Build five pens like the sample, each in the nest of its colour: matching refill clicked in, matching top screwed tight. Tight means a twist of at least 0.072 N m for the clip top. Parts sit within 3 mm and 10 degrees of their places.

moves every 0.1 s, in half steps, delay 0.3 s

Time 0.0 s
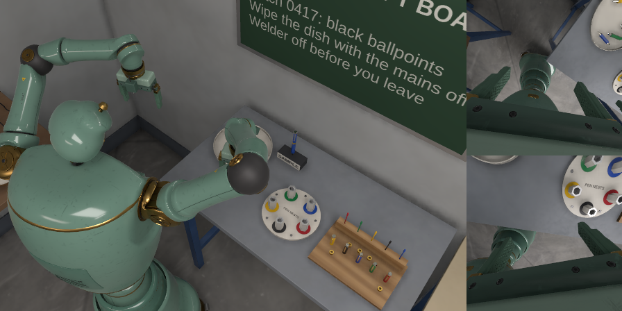C552 R497777442500600499595500469110e501685380 L417745494500600500595501468110e345699497

hold
B502501504
B506504514
L499500502 B512509527
B517513539
R496498504 B521516550
B523517555
B523518556
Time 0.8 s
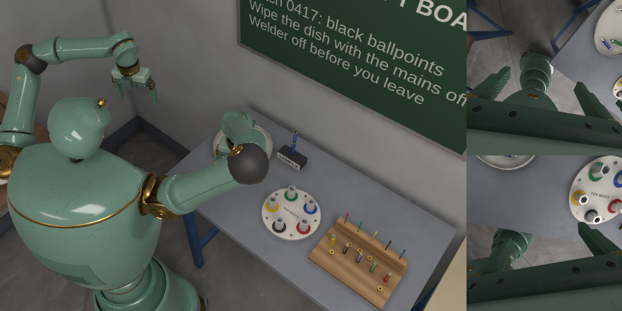C552 R494777451500600500597500474110e501685387 L411744500499600500596501473110e340699499

L499498497 B522517554
B520515547
B517512538
B511508524
B505504512
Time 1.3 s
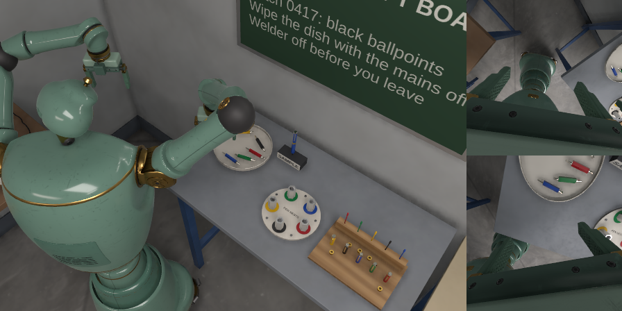C552 R475777486500600499600500494110e495685424 L384745517500600500600500493110e316699502

hold
hold
hold
hold
hold
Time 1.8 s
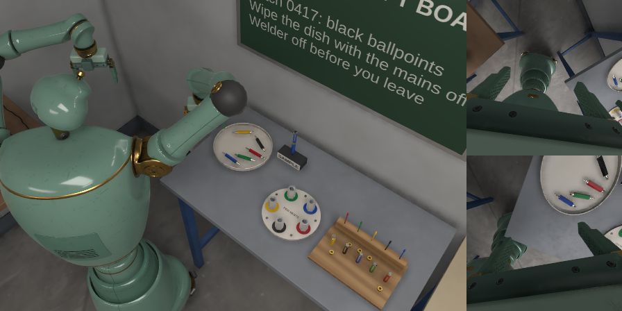C552 R468777496500600500600500500110e491685438 L375745521500600500600500499110e306699502

hold
R518512504511492501460e528530480
R538526512520484501460e555564461
R559544520521482502460e562580461
R572556525521482502460e549574469
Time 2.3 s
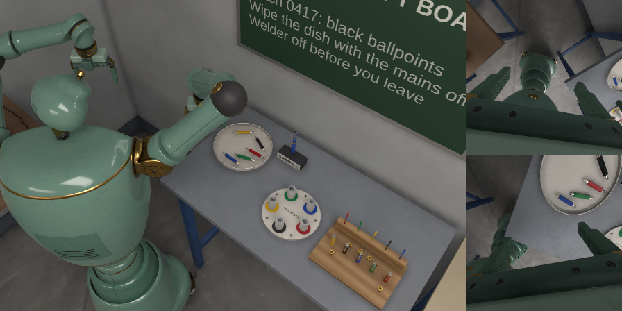C552 R468777496500600500600500500110e491685438 L375745521499600500600501499110e306699502

R580564528520484501460
R581564529518486500500
R584564528517488502500
R586566529517486502500
R584566528517486502500
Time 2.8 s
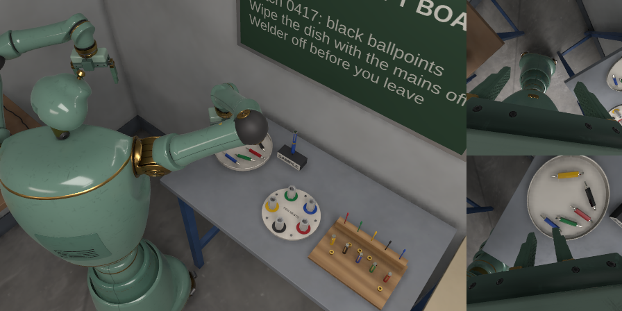C552 R485791502496598518599501516029e504703429 L376745521500600500600500499110e306699502

R582566528517486502500
R581564527519486503500
R574562526521486504500
R560552519520484505500
R538538512518486504500
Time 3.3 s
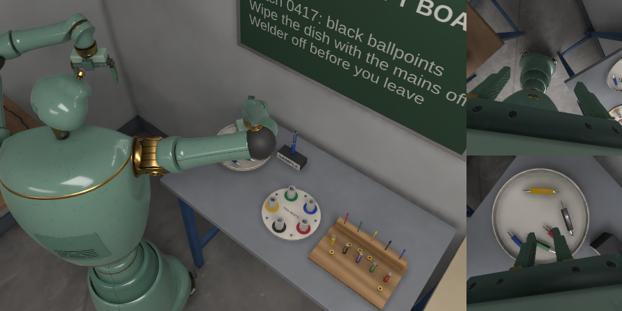C552 R507808509490594532596501529029e510719429 L376745521500600500600500499110e306699502

R521520506513492502500
hold
hold
R501500498500500500500
R500500500
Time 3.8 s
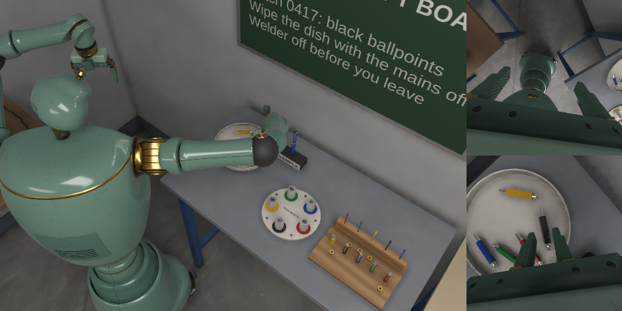C552 R518819513481588543592500540029e512730431 L376745521499600500600501499110e306699502

hold
R498502499
R498516499
R498534499
R500538500
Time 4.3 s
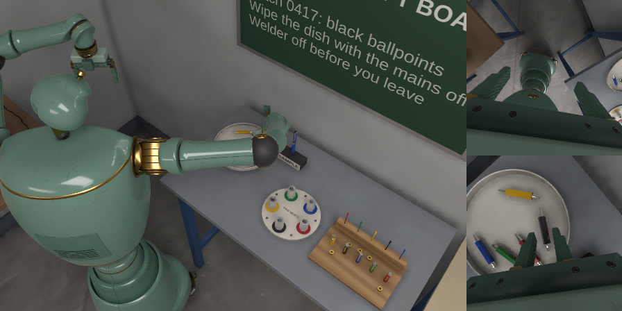C552 R518819513481588543592500540029e512731431 L376745521499600500600501499110e306699502

R500532500
R501518498
hold
hold
R498498499500498500472
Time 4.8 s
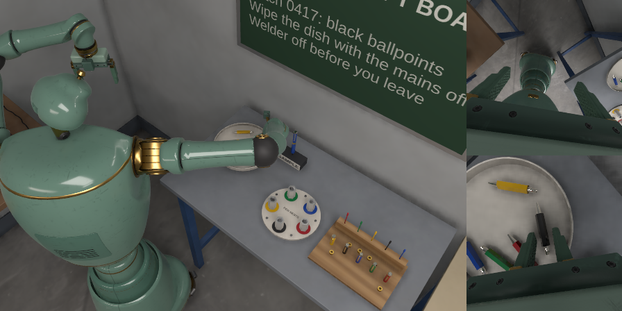C552 R518827513481588543592500540029e513734434 L376745521499600500600501499110e306699502

hold
hold
hold
hold
hold
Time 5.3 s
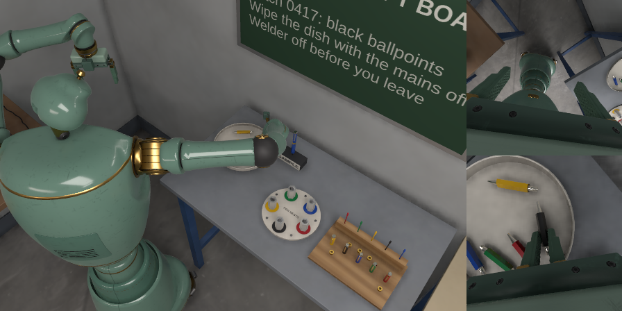C552 R517827513481588543591500541014e513735434 L376745521499600500600501499110e306699502

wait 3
R498498499
hold
hold
R500498500
R500496500
R500480496493498496500
R500462487482494491500
R502456461466490483500
R508454435453486477500
R514454409451484473500
R516456392453486474500
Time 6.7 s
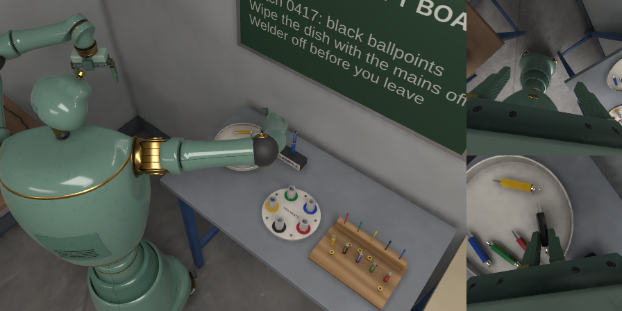C552 R518822511484592534590500543014e513733433 L376745521499600500600501499110e306699502

R515458385459488475500
R516462383462488477500
R515466380464488478500e477440475
R516468383464488478500e475444474
R516470383466490479500
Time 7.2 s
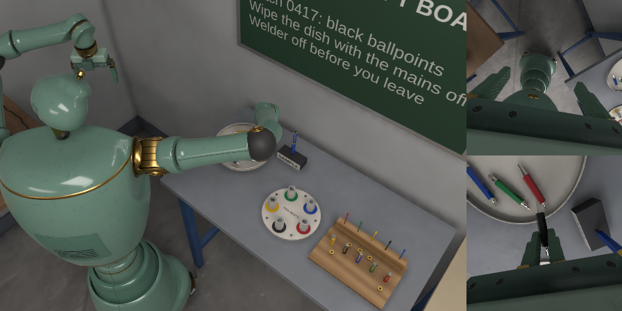C552 R521810486505600495584499554014e510720429 L376745521499600500600501499110e306699502

R515472380467490477500
R514472377468490475500
R515474380466488474500e471454490
R515476380463488471500e479466501
R517480381461488467500e488476516
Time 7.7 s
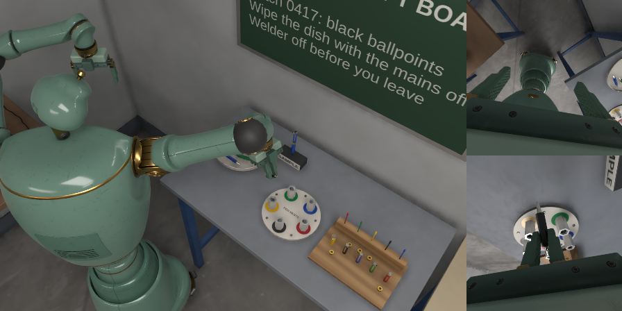C552 R525802456527591468578499563014e503704422 L376745521499600500600501499110e306699502

R512486394461486462500e504496538
R509492415461486461500e521520553
R507498445468488466500
R504504470475490474500
R499504488
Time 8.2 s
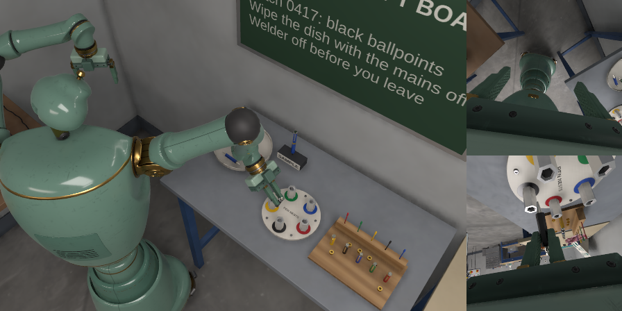C552 R529797427555565447570499572014e499696424 L375745521499600500600501499110e306699502

R498502495496498496500
hold
hold
R497518496499504502500
R498534495500506504500
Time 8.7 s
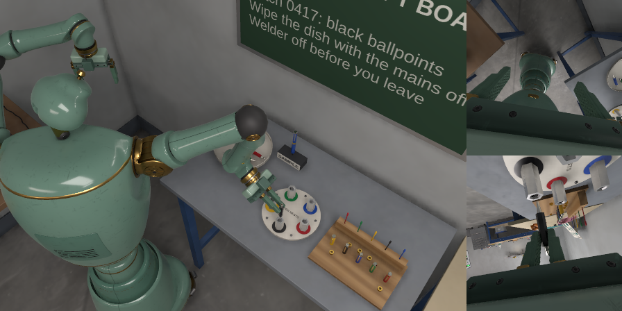C552 R530798422567547443565499576014e504703433 L376745521499600500600501499110e306699502

R499536497
R498528499501500503500
R498524499
R498522499
R498524499
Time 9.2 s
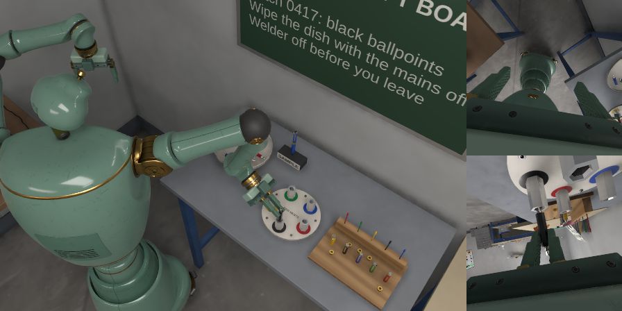C552 R529804421565549441567501574014e506708434 L376745521499600500600501499110e306699502

R496526498
R496516498
hold
R498500499
hold
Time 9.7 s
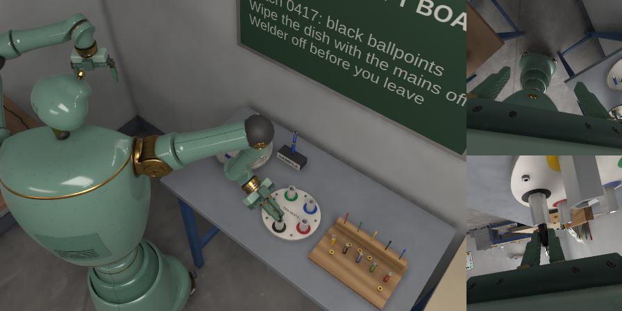C552 R530810421565549442566501575014e509715435 L376745521499600500600501499110e306699502

R496500498500500500514
hold
hold
hold
R499496502
R490482511501500503500
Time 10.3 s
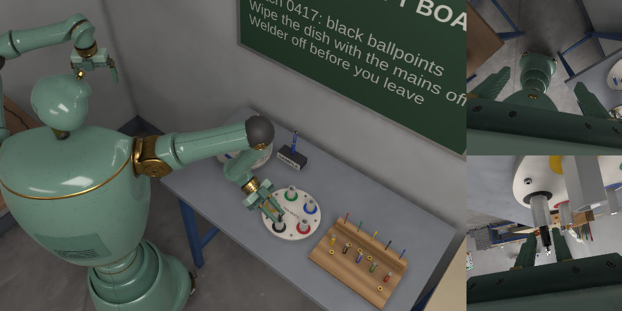C552 R529811421565549442566501575028e509716435 L376745521499600500600501499110e306699502

R480468521505496507500
R475470541513488518500e478444478
R475478559523480529500e468436457
R473490581525478535500e471448454
R472496598525478535500e480470463
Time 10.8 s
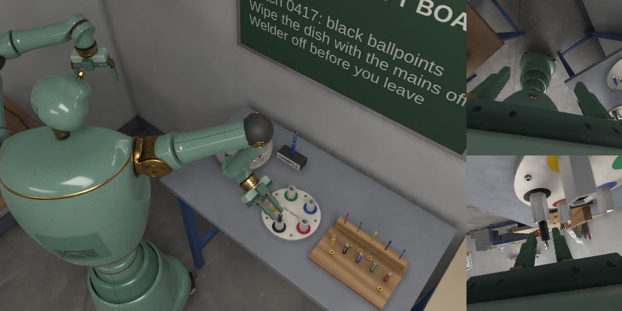C552 R527807423564551443566501575028e508711435 L376745521499600500600501499110e306699502

R473504607522480533500e495494479
R474506610519482529500e505510489
R474510610515484528500e513524500
R475510608513484527500e519534507
R475512608513484527500e522542513
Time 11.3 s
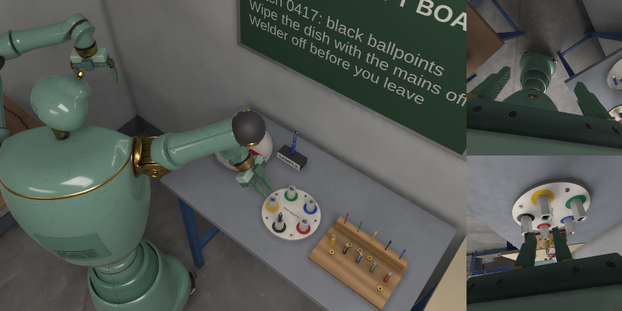C552 R520805445554577467551501586028e502701426 L375745521499600500600501499110e306699502

R475512608513486527500e524550519
R476514606512486526500e524560523
R477514609512486526500e524570528
R479516606509486527500
R479516606509486527500
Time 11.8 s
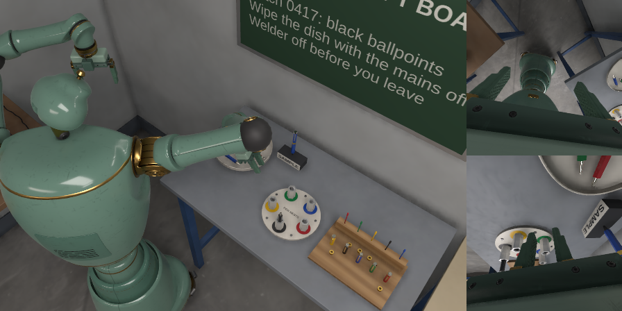C552 R514808474537592484538501593028e507711429 L376745521499600500600501499110e306699502

R477518605511486528500
R476518606510484529500
R477520605508482533500
R480522602509482536500
R481522596509480540500
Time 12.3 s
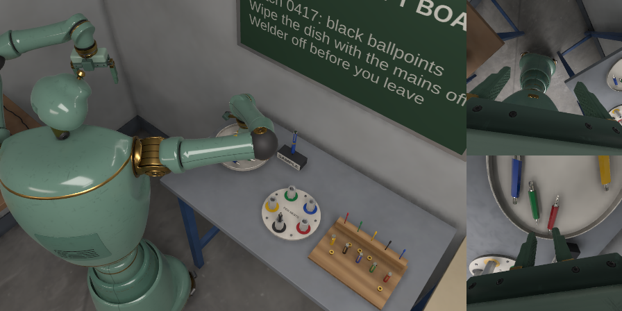C552 R508812502515599495525501597028e513732438 L376745521499600500600501499110e306699502

R483522583505478543500
R485518557504480538500
R492514530504486529500
R497506510504494515500
R499502502502498505500
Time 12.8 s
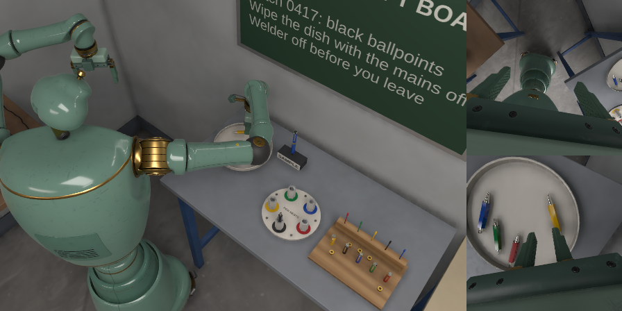C552 R503817527480598500507501600028e508760455 L376745521499600500600501499110e306699502

hold
hold
R498518499
R498536499
R500540500
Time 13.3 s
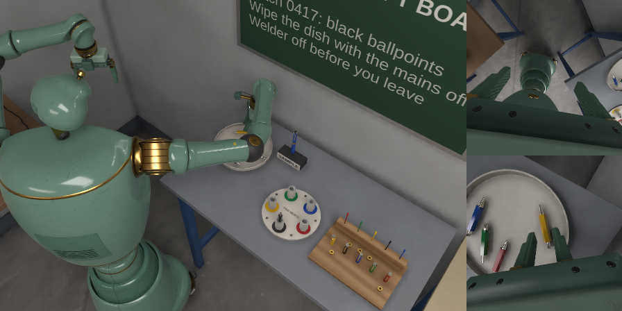C552 R502819531467594500500500600028e505764461 L376745521499600500600501499110e306699502

R500532500501498498500
R500518500
hold
hold
R499500497500500500472
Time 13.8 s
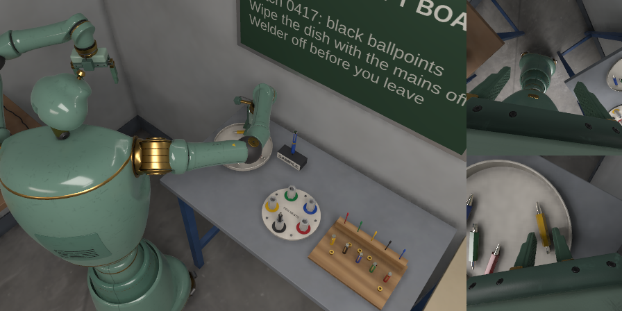C552 R502827532467595500500500600028e503768462 L376745521499600500600501499110e306699502

hold
hold
R500498500
hold
hold
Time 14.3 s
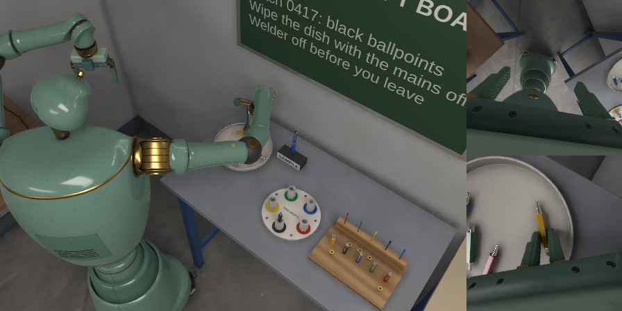C552 R502827531468595500500500600014e503768461 L376745521499600500600501499110e306699502

hold
R500482496499504493500
R503464490500508482500
R508456470498514468500
R512456448495520455500
R517458426495522453500
R521458412494522454500
R524462402492520458500
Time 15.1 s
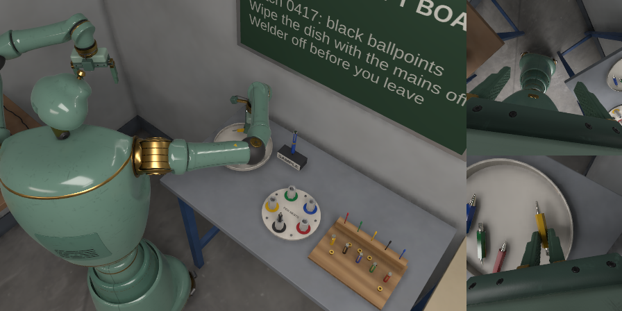C552 R503822529481598501506500600014e507763456 L376745521499600500600501499110e306699502

R526464399488518461500
R528466395487518464500
R528468395487518467500
R528470395487518467500e489420468
R528470395487516467500e485432472
